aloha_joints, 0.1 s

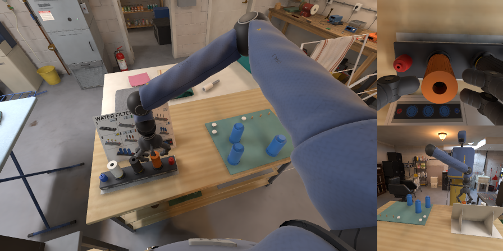R joints 95 9 -117 111 -63 -6 94, 597 91 149, 2 2 -100, -8 100 2, 55, tips 0 -39 163, 15 38 166, -15 39 166. Torso joints 904. Head -9 48. Camera 137 -16 878, 66 -11 -74, -16 -99 0
[1.659, 0.160, -2.045, 1.931, -1.098, -0.106, 1.649, 0.36, 0.000, -0.039, 0.163, 0.015, 0.038, 0.166, -0.015, 0.039, 0.166, 0.904, -0.161, 0.835]

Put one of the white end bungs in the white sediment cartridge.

[1.687, 0.183, -2.027, 1.953, -1.114, -0.080, 1.650, 0.37, 0.000, -0.039, 0.163, 0.015, 0.039, 0.167, -0.015, 0.039, 0.167, 0.904, -0.160, 0.833]
